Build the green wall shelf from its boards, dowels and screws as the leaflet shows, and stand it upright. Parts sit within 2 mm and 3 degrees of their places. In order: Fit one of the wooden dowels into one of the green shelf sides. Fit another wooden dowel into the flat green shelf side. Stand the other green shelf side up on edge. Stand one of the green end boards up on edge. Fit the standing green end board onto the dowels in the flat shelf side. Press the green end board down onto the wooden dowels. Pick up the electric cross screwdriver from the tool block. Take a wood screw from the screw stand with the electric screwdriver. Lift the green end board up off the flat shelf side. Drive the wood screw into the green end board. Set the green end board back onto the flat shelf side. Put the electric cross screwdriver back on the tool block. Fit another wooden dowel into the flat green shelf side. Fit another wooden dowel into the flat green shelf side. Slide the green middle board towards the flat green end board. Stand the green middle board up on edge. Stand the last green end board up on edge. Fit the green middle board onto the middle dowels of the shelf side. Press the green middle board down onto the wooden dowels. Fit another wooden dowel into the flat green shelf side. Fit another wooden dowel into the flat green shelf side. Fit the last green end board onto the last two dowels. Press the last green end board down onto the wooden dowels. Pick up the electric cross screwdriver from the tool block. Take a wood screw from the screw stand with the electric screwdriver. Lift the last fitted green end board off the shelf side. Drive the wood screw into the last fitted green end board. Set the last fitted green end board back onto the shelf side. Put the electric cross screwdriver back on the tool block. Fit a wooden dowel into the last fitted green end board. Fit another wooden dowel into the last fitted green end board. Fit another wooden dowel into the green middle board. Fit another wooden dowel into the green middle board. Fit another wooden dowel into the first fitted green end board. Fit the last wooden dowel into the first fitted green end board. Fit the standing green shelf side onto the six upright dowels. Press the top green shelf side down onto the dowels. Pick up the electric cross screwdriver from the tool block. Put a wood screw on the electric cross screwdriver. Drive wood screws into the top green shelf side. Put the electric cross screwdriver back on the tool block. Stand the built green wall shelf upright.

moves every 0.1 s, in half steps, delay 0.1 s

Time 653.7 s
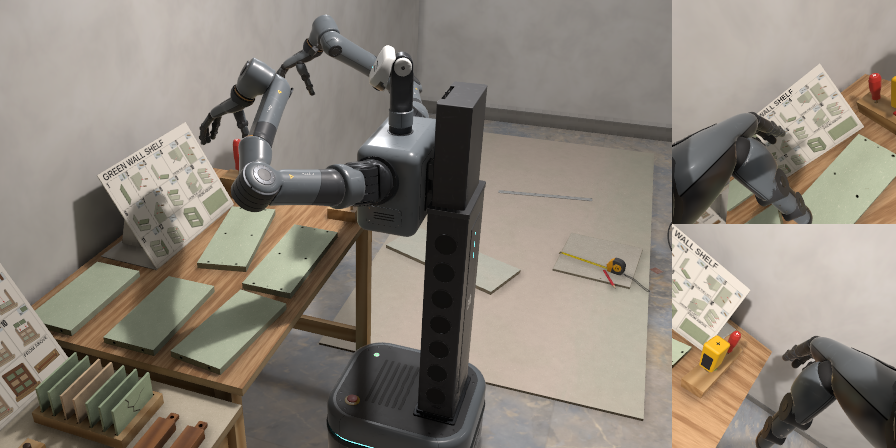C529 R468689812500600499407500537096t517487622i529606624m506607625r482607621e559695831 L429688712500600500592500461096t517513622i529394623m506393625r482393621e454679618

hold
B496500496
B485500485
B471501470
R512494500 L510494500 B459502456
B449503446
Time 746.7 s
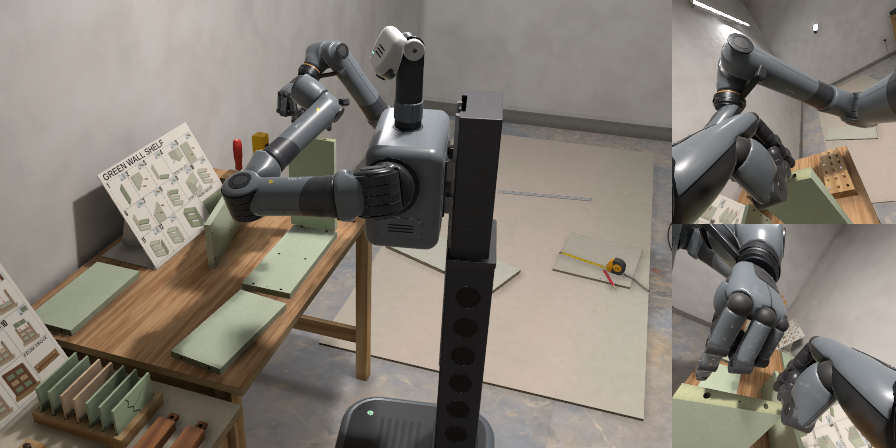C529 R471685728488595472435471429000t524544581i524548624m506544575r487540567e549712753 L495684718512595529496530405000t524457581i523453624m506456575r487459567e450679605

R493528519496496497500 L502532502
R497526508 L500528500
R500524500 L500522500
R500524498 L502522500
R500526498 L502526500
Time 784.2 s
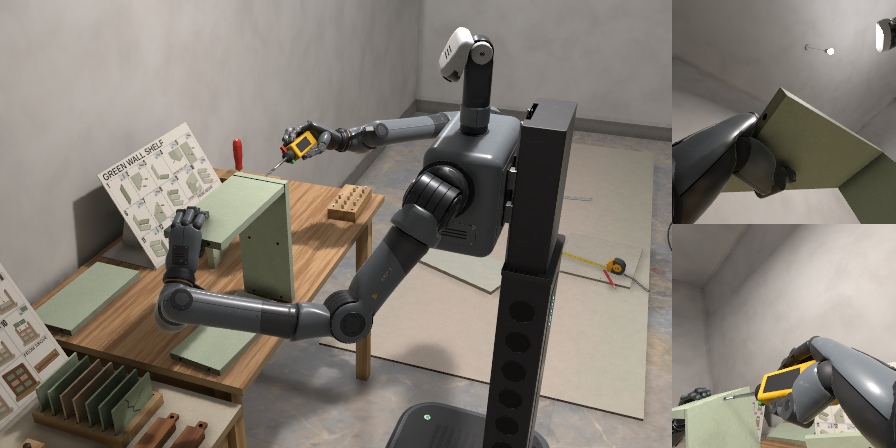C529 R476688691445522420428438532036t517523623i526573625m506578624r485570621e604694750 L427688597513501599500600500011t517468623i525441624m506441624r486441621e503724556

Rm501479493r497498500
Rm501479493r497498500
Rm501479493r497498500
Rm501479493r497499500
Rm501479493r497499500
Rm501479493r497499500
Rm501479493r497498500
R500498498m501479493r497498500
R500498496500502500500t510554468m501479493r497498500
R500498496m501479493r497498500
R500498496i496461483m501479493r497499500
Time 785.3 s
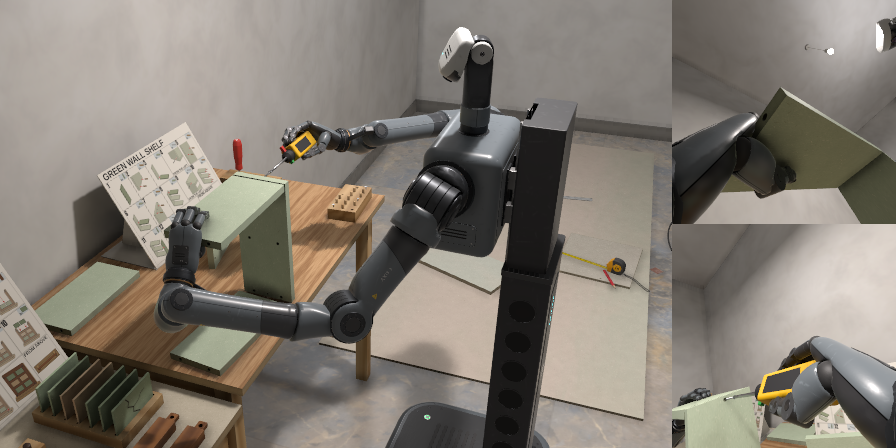C529 R475688690444523420428438533036t517523623i526573625m506578624r485570621e603690751 L427688597513501599499600499011t517468623i525441624m506441624r486441621e503724556

R500498494i496461483m501479493r497499500
Ri496461483m501479493r497499500
Ri496461483m501479493r497499500
Ri496461483m501479493r497499500
Ri496461483m501479493r497499500
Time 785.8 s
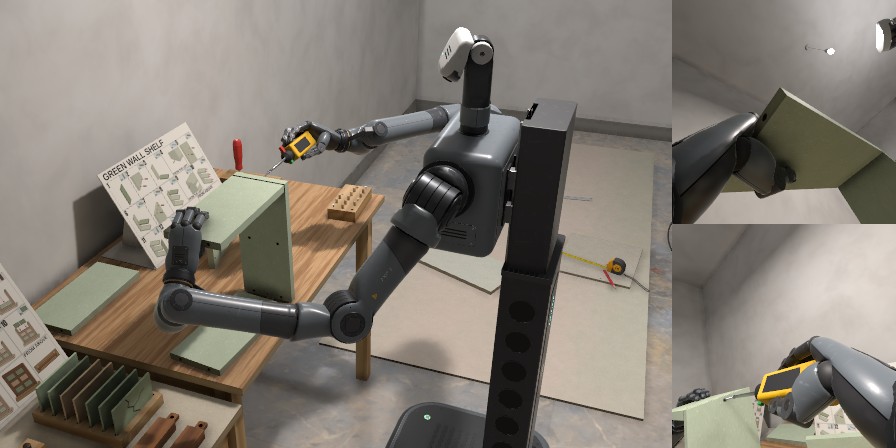C529 R475688690444522420428438533036t518523623i526573625m506578624r485569621e602689752 L426688597513501599500600500011t517469623i525441624m506441624r486441621e503724556

Ri496461483m501479493r497499500
R502500502i496461483m501479493r497499500
R504500504i496461483m501479493r497499500
R504498506i496461483m501479493r497499500
R504496508i496461483m501479493r497499500
R504498508i496461483m501479493r497499500
R504500506i496461483m501479493r497499500
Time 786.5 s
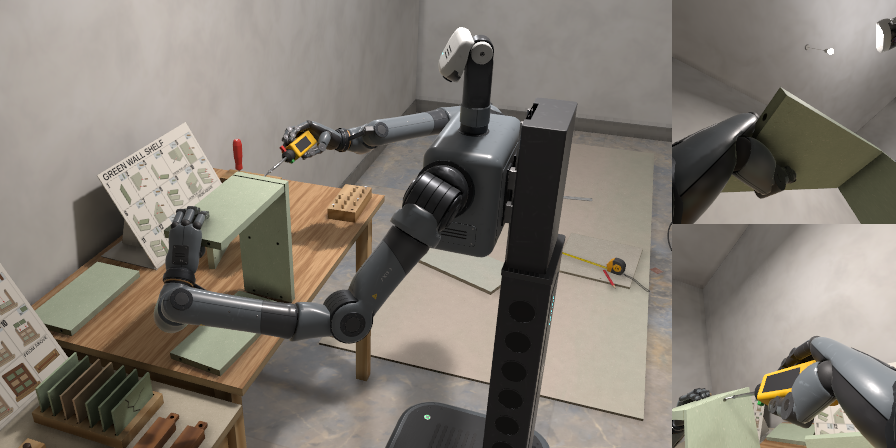C529 R476688691444523420428438533036t518523623i526573625m506578624r485569621e604692751 L427688597513501599499600500011t517468623i525441624m506441624r486441621e503724556

R506498502i496461483m501479493r497499500
R504498498i496461483m501479493r497499500
R502496496i496461483m501479493r497499500
R500498494i496461483m501479493r497499500
R500498494i496461483m501479493r497499500
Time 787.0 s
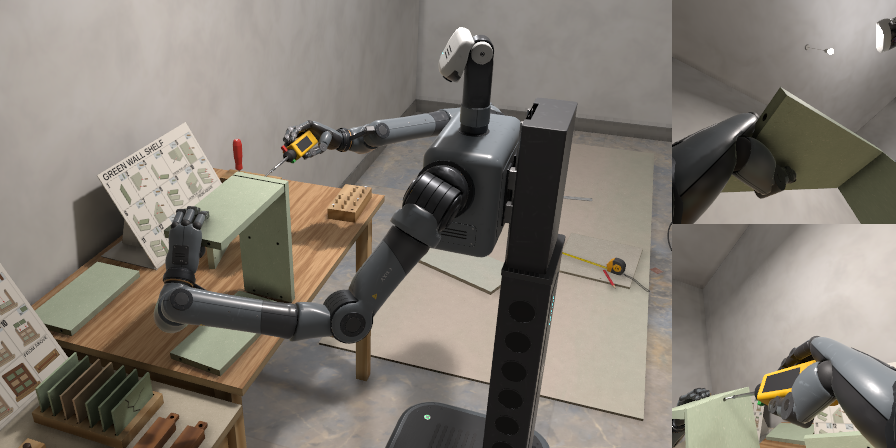C529 R476687691444522420428438533036t518523623i526573625m506578624r485569621e604691751 L427688597513501599499600499011t517468623i525441624m506441624r486441621e503724556

R500498496i496461483m501479493r497499500
R500498496i496461483m501479493r497499500
R500500494m501479493r497499500
R500498496t508554468m501479493r497499500
Rm501479493r497499500
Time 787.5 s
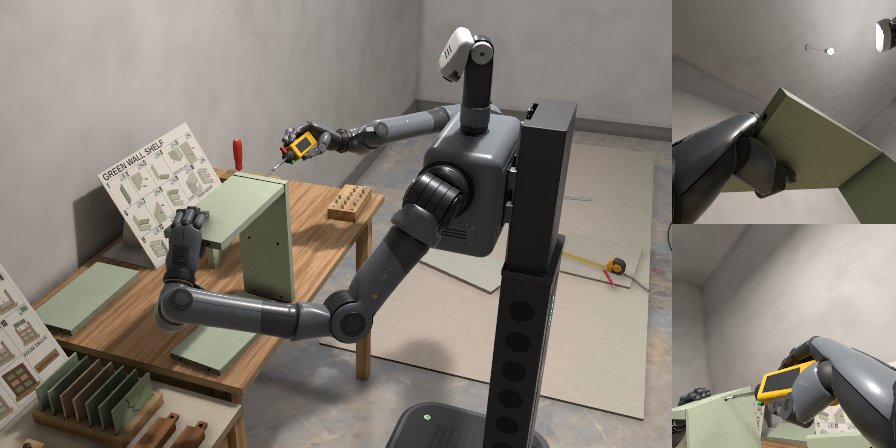C529 R476688689444522420428438533036t518523623i526573625m506578624r485569621e602689752 L427688597513501599499600500011t517468623i525441624m506441624r486441621e503724556

Rm501479493r497499500
Rm501479493r497499500
Rm501479493r497499500
Rm501479493r497499500
R500498496m501479493r497499500
R500498494m501479493r497498500
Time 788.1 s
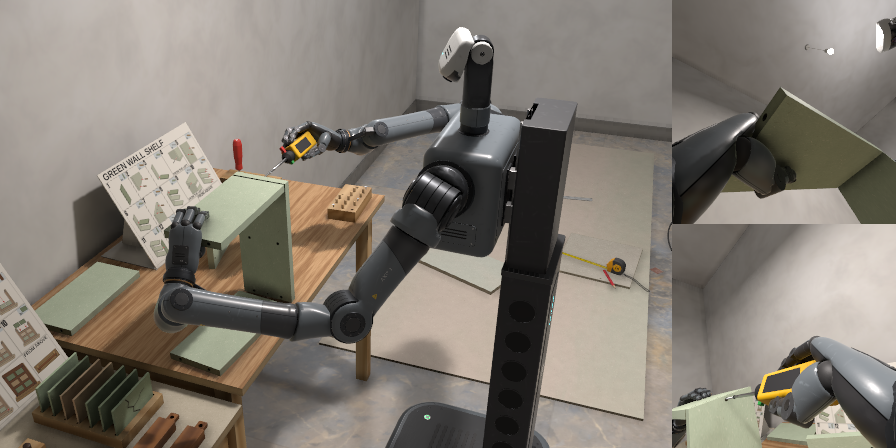C529 R475688689444523420428438533036t517523623i526573625m506578624r485570621e602688752 L427688597513501599499600500011t517468623i525441624m506441624r486441621e503724556

R500498496m501479493r497498500
Rm501479493r497498500
Rm501479493r497499500 Lt511448464i497529484
R502498500m501479493r497499500
Rm501479493r497499500
Rm501479493r497499500
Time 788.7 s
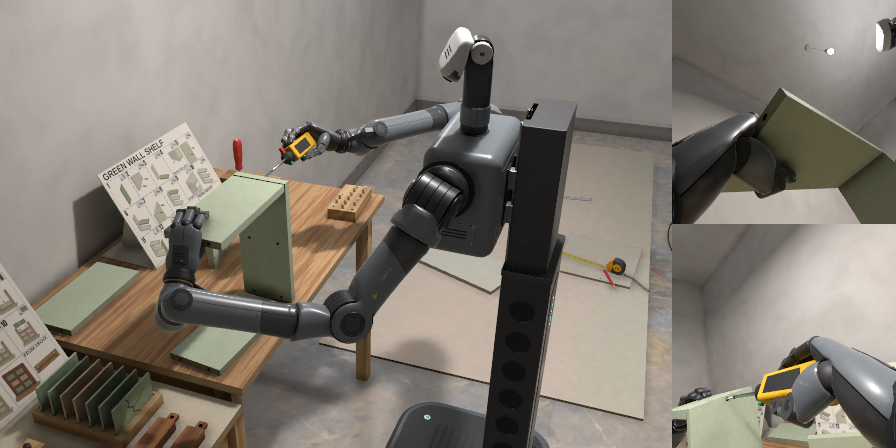C529 R475688688444523420428438533036t517523623i526573625m506578624r485569621e601687752 L427688597513501599499600499011t517468623i525441624m506441624r486441621e503724556

Rm501479493r497499500
R500498496m501479493r497499500
R498498494m501479493r497498500
R498498492m501479493r497498500
R498498492m501479493r497498500
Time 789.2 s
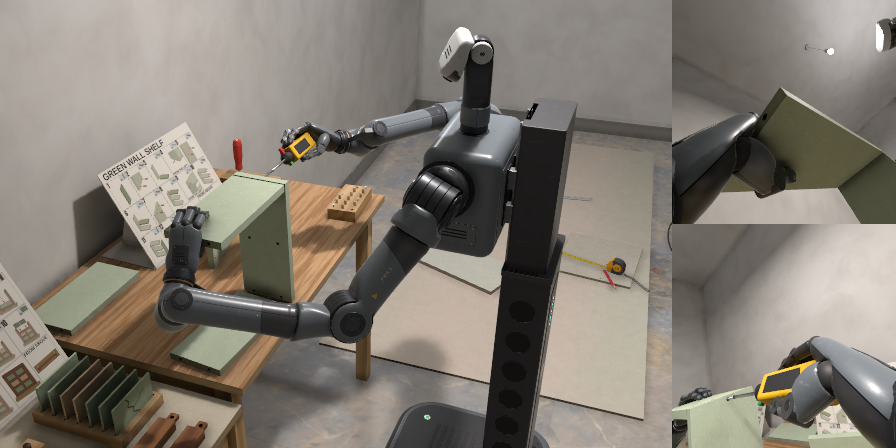C529 R475688687444523420428438533036t517523623i526573625m506578624r485569621e600686753 L427688597513501599500600499011t517468623i525441624m506441624r486441621e503724556

R500498492m501479493r497499500
R500498492m501479493r497499500
R498498490m501479493r497499500 L502498502
R498498490m501479493r497499500
R498498494m501479493r497498500 L502498504
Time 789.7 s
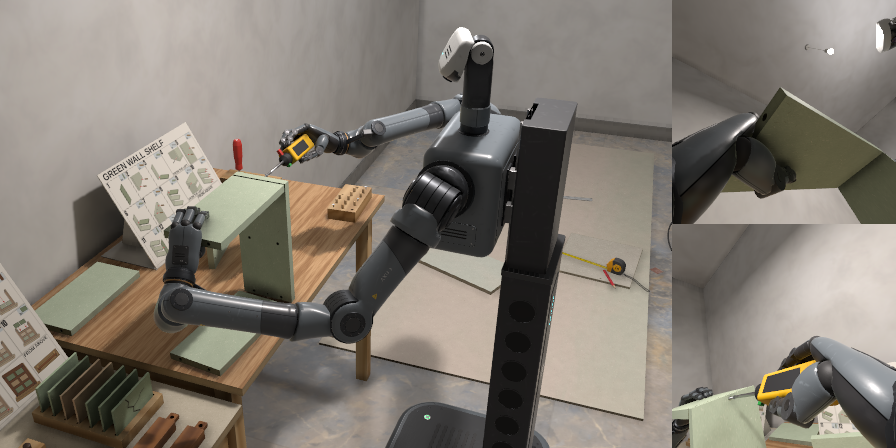C529 R474688685444523420428438533036t517523623i526573625m506578624r485569621e597684753 L427688597513501599499600499011t517468623i525441624m506441624r486441621e503724556

R500498494m501479493r497498500 L502498506
R500498496m501479493r497498500 L502498508
R500498494m501479493r497499500 L504498510
Rm501479493r497500500
R500498492m501480494r497500500
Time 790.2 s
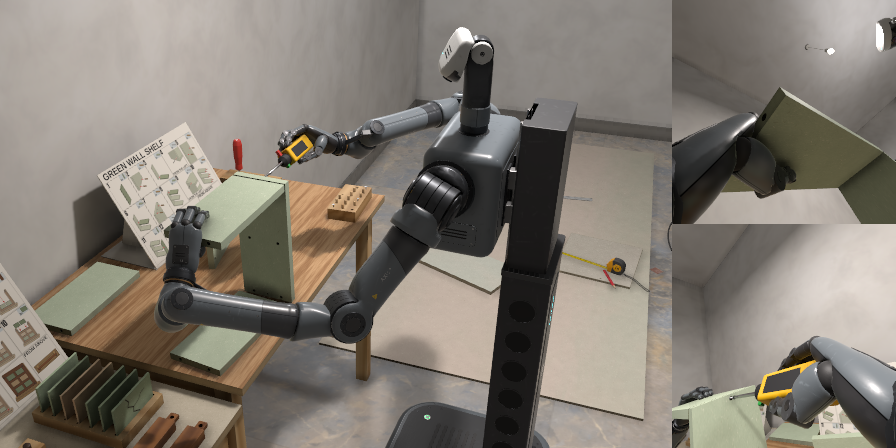C529 R473688684444523420428439533036t516523623i526573625m506578624r485569621e597684753 L427688597513501599500600499011t516468623i525441624m506441624r486441621e503724556

Rm501480494r497498500
R500498490i496462484m501480494r497498500
Rm501480494r497498500
R500500490t510554469m501480494r497498500
Rm501480494r497498500
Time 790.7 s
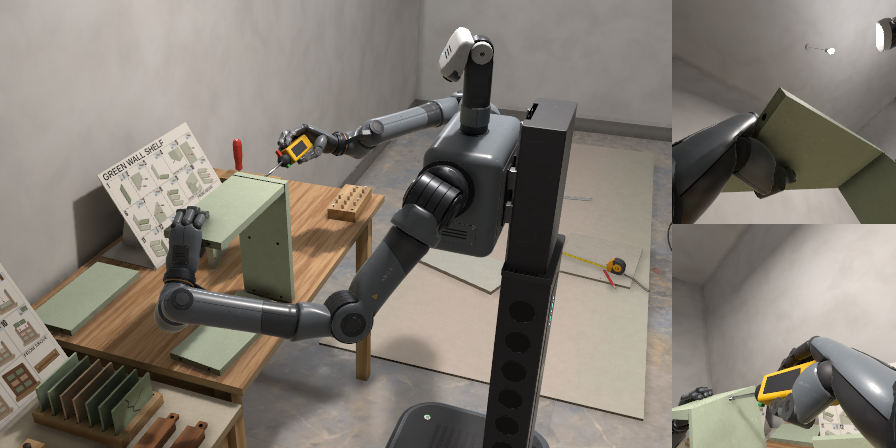C529 R473688684444523420428438533036t516522623i526573625m506578624r485570621e596684753 L427688597513501599500600499011t516468623i525441624m506441624r486441621e503724556

R500500490m501480494r497498500 L504498512
Rm501480494r497498500
R500498490m501480494r497498500
R498500488m501480494r497498500
Rt511554469m501480494r497498499
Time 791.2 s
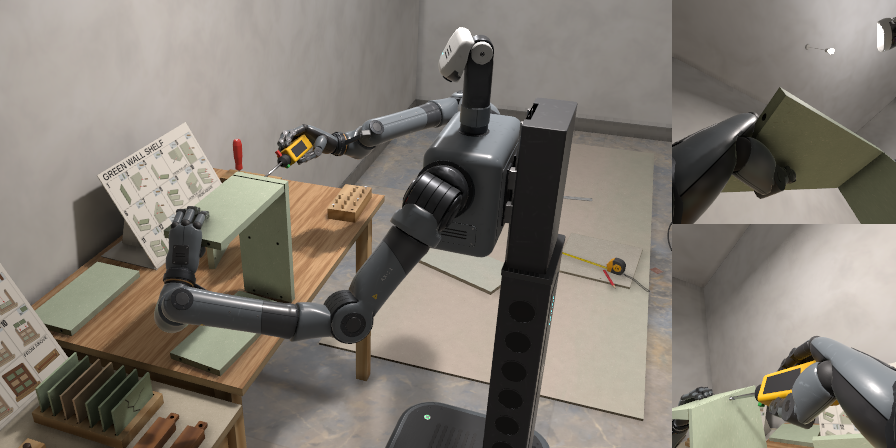C529 R473688684444523420428438532036t516522623i526572625m506578624r485570621e596684754 L427688597513501599500600499011t516469623i525441624m506441624r486441621e503724556

Rm501480494r497497499 L505498514
Rm501480494r497498500
Rt510555468m501480493r497499500
R500500488m501480493r497499500
Rm501480494r497499500
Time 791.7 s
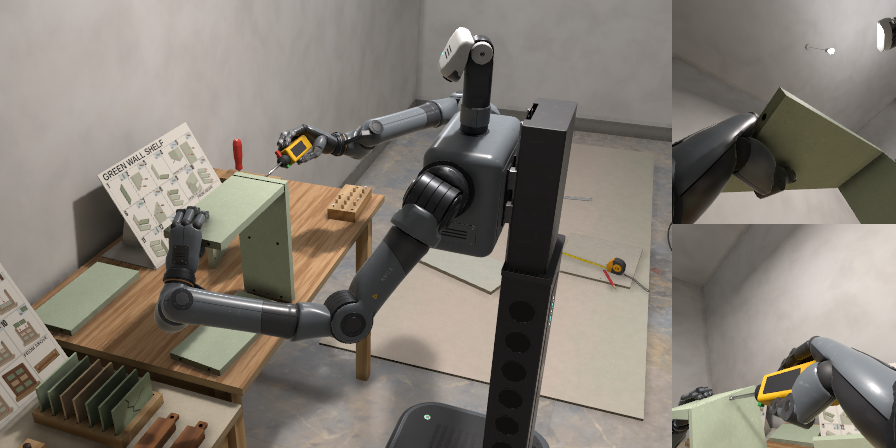C529 R473688684444523420428438532036t516522623i526572625m506578624r485569621e595684754 L427688597513501599500600499011t516469623i525441624m506441624r486441621e503724556

Rt511554469m501480494r497499500
Rm501480494r497499500
Rm501480494r497499500
Rm501480494r497499500
Rm501480494r497499500
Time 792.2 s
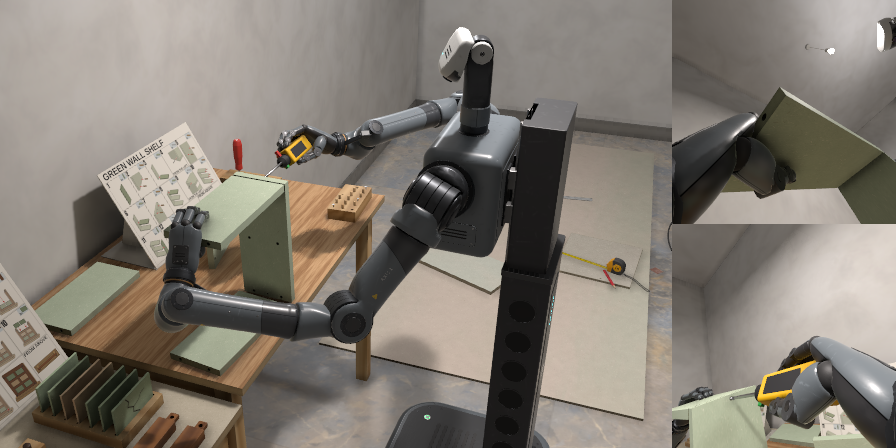C529 R473688683444523420428438533036t516522623i526572625m506578624r485570621e595684754 L427688597513501599500600499011t516468623i525441624m506441624r486441621e503724556

Rt511555468m501480493r497499500
Rm501480493r497499500
Rm501480494r497499500
Rm501480494r497499500
R502498492m501480494r497499500
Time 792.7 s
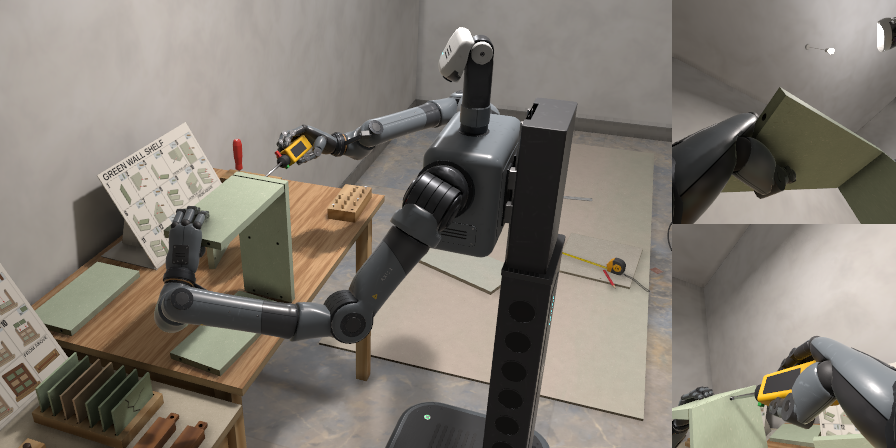C529 R473688683444523420428438533036t516522623i526572625m506578624r485570621e595684754 L427688597513501599500600499011t516468623i525441624m506441624r486441621e503724556

R502498494m501480494r497499500 L504500510
R500498492m501480494r497499500
Rm501480494r497499500 L504498512
R500500490m501480494r497499500
R500500490m501480494r497498500
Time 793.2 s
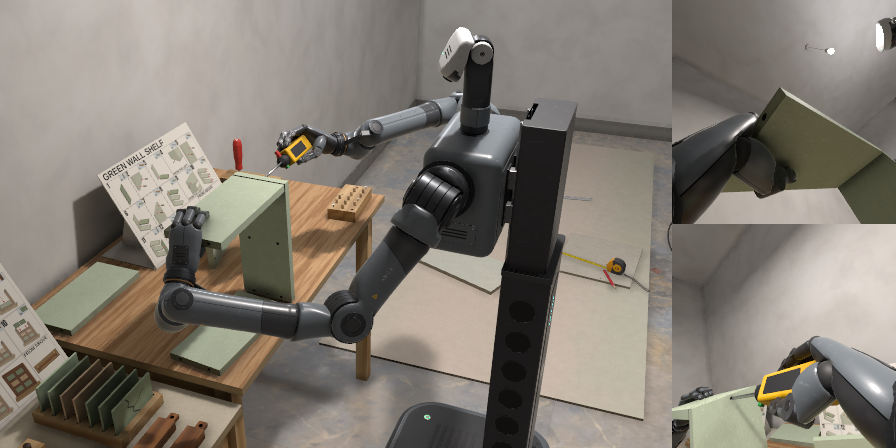C529 R473688683444523420428438532036t516522623i526572625m506578624r485570621e595684754 L427688597512501599500600499011t516468623i525441624m506441624r486441621e503724556

Rm501480494r497498500
R500498488m501480494r497498500
Rm501480494r497499500
R500500488m501480494r497499500 L505498514
R500500488m501480494r497499500
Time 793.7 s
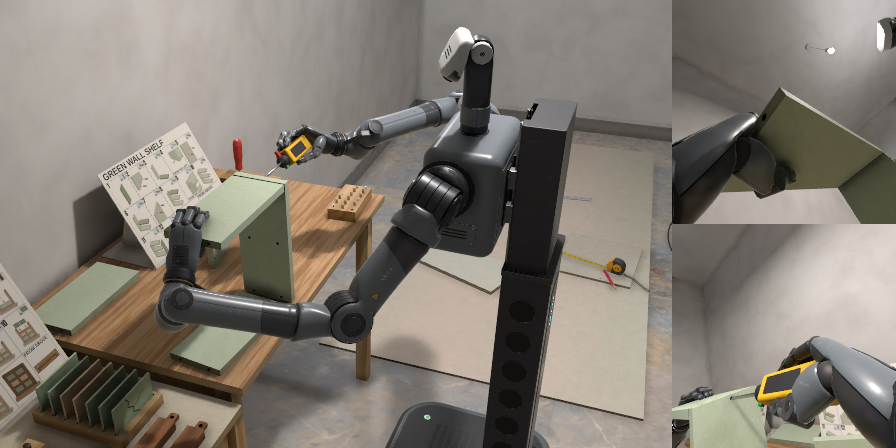C529 R472688683444523420429438532036t516522623i526572625m506578624r485570621e595683754 L426688597512501599500600499011t516468623i525441624m506441624r486441621e503724556

R500500488m501480494r497499500 Lt510448464i497530483m500516492
R499500486m501480494r497499500
Rm501480494r497498500
R499500486t509554469i497464485m500482494r501492498 L507500516
R497500486
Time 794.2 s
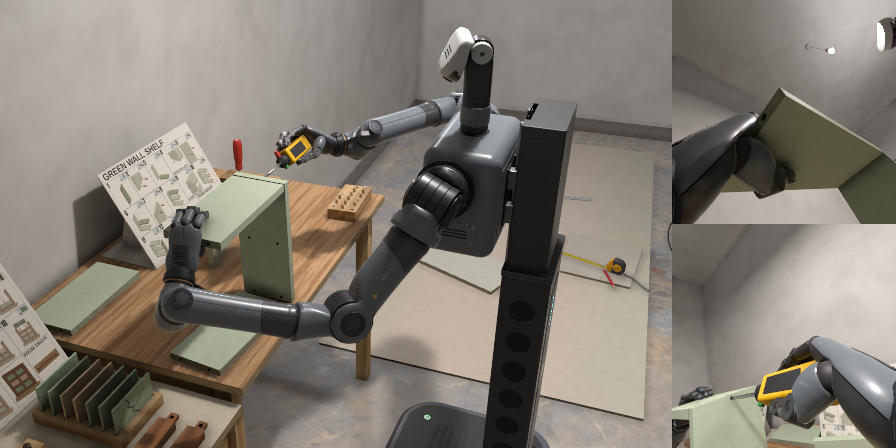C529 R472688683444523420429438532036t516522623i526572625m506578624r485570621e594683754 L426688597513501599500600499011t516469623i525441624m506441624r486441621e503724556

hold
Rr500494499
R499502486
R499502484
R499500484t510555469m500483495r500498500
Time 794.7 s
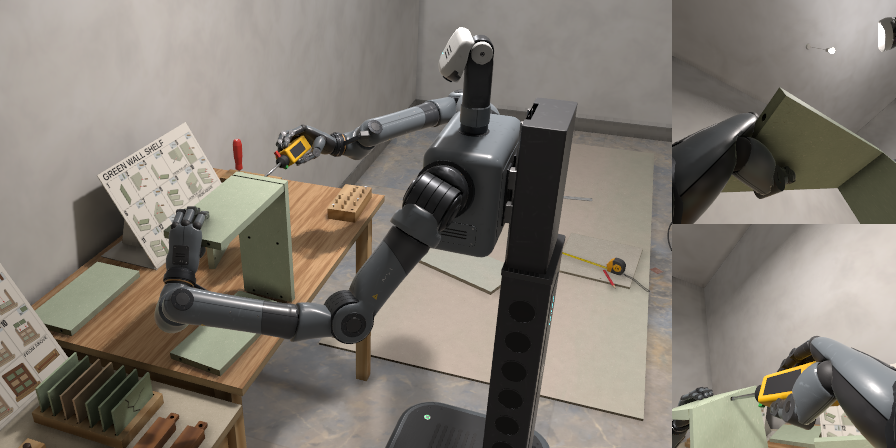C529 R472688682444523420429438533036t514521623i526572625m506577624r486565619e594684754 L427688597512500599500600499011t516469623i525441624m506441624r486441621e503724556

L505498518
hold
hold
hold
hold
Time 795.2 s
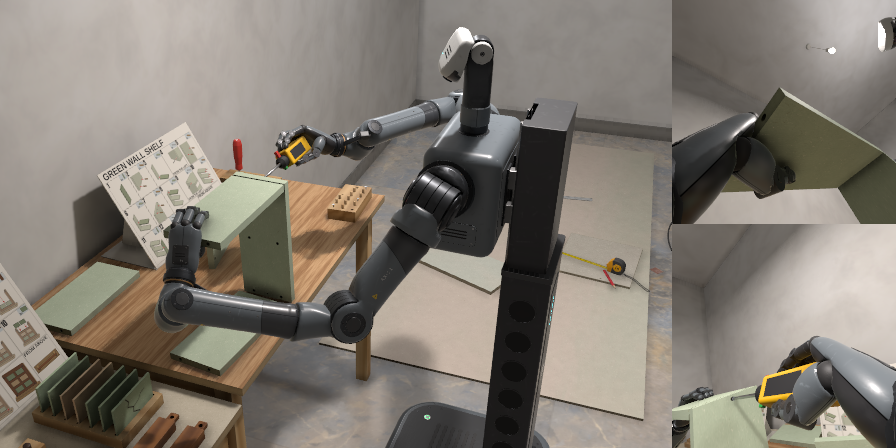C529 R472688682444523420429438533036t512521623i526571624m506577624r486566620e594683754 L426688597513501599500600499011t516469623i525441624m506441624r486441621e503724556

hold
hold
hold
hold
hold
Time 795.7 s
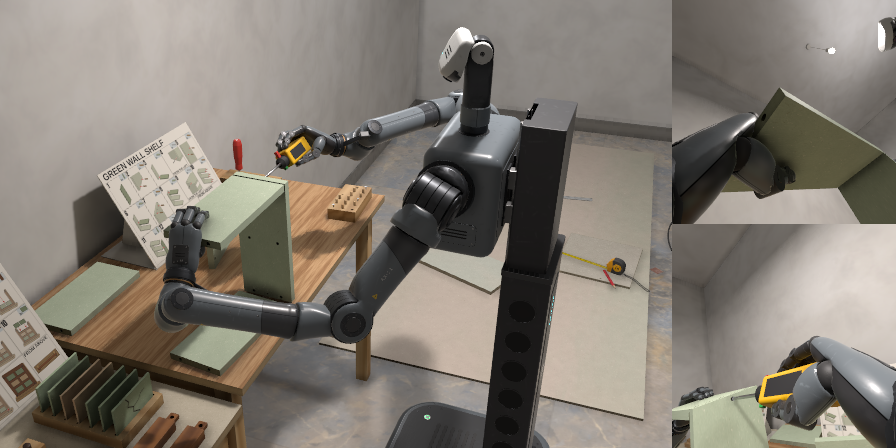C529 R472688682444523420429438533036t512521623i526570624m506577624r486566620e594683754 L427688597513501599500600499011t516469623i525441624m506441624r486441621e503724556

hold
hold
hold
hold
hold
